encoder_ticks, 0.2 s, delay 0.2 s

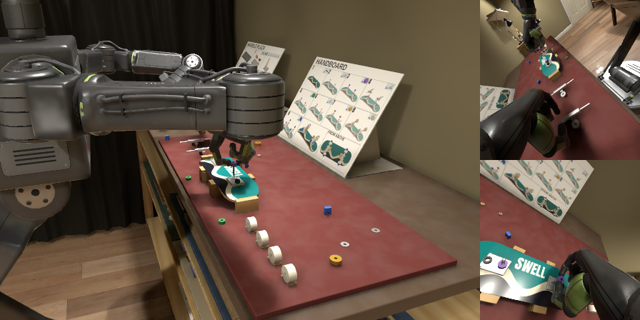R joints 90 26 -94 127 53 -100 110, 403 -54 81, 0 0 -100, 98 -19 0, 3, tips 18 33 106, 19 58 108, 6 44 64, -10 42 57, -22 41 52. L joints 78 73 -84 94 122 -72 -74, 419 324 52, 0 0 -100, -3 100 0, 10, tips 18 -29 106, 18 -65 108, 7 -43 74, -10 -40 66, -21 -39 60. Torso joints 399. Base. Camera 136 -851 425, 31 88 -36, 94 -34 -1
3073,2345,974,3495,2652,909,3304,3,18,33,106,19,58,108,6,44,64,-10,42,57,-22,41,52,2940,2876,1087,3122,3435,1228,1204,10,18,-29,106,18,-65,108,7,-43,74,-10,-40,66,-21,-39,60,399,0,0,2048

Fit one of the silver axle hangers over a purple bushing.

3046,2342,949,3489,2612,921,3312,0,19,38,104,20,52,105,6,44,63,-10,43,56,-22,42,51,2905,2860,1080,3117,3427,1258,1178,5,18,-34,106,19,-60,108,7,-43,75,-9,-40,65,-21,-39,60,399,0,0,2048
